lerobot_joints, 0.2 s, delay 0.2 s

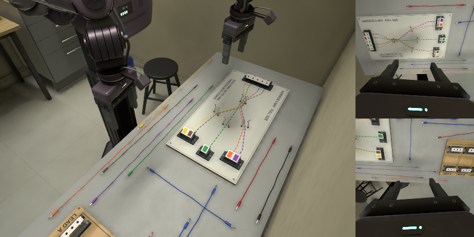R joints -13 126 16 129 -66 26 137, 369 -312 328, 0 0 -100, 13 -99 0, 77. L joints 124 22 -117 97 -74 29 154, 492 93 342, -1 0 -100, -13 -99 0, 86. Torso joints 827. Base. Camera 735 -578 772, -39 55 -74, 82 57 -1
{"right_j1.pos": -13.2, "right_j2.pos": 125.7, "right_j3.pos": 16.4, "right_j4.pos": 129.3, "right_j5.pos": -66.4, "right_j6.pos": 26.4, "right_j7.pos": 137.0, "right_grip.pos": 70, "left_j1.pos": 124.0, "left_j2.pos": 22.1, "left_j3.pos": -117.1, "left_j4.pos": 96.7, "left_j5.pos": -73.6, "left_j6.pos": 29.5, "left_j7.pos": 154.0, "left_grip.pos": 78, "t1.pos": 827.3, "forward.pos": 0.0, "left.pos": 0.0, "turn_left.pos": 0.0}

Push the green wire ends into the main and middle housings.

{"right_j1.pos": 4.8, "right_j2.pos": 114.4, "right_j3.pos": -9.5, "right_j4.pos": 141.5, "right_j5.pos": -68.2, "right_j6.pos": 11.6, "right_j7.pos": 119.7, "right_grip.pos": 13, "left_j1.pos": 122.7, "left_j2.pos": 28.4, "left_j3.pos": -120.3, "left_j4.pos": 105.7, "left_j5.pos": -69.4, "left_j6.pos": 23.4, "left_j7.pos": 143.0, "left_grip.pos": 16, "t1.pos": 827.5, "forward.pos": -0.2, "left.pos": 0.2, "turn_left.pos": 0.0}
